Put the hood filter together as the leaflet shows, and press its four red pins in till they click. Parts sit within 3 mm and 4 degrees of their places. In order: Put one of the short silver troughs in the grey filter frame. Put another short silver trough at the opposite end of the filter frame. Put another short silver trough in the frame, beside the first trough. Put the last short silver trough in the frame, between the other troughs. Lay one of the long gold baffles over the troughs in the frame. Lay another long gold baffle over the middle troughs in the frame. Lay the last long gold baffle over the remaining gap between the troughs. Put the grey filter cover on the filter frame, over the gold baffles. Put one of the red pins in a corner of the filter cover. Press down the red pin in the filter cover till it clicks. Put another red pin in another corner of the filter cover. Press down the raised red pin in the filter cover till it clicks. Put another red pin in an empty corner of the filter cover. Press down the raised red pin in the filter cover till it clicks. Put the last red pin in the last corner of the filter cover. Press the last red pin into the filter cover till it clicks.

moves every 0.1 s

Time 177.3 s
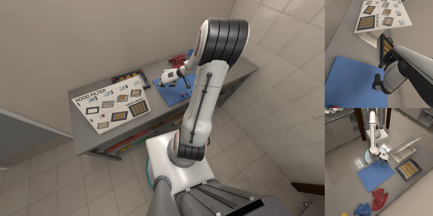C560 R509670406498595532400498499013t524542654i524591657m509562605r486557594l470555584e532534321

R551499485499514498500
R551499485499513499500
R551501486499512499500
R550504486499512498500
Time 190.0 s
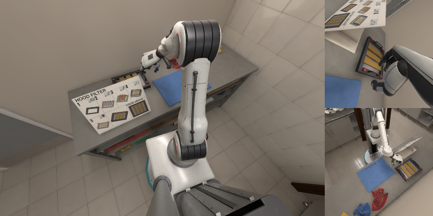C560 R472650427495594535401500485041t521523671i521610673m509562606r486557594l470556584e520537325

hold
hold
hold
hold
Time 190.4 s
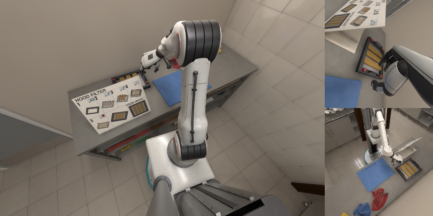C560 R472649427495594534401500485042t521523672i521610673m509562606r486557594l470556584e520537325

hold
hold
hold
hold
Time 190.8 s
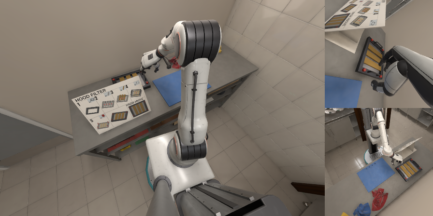C560 R472649427495594534401500485042t521523672i521610673m509562606r486557594l470556584e520537325

done
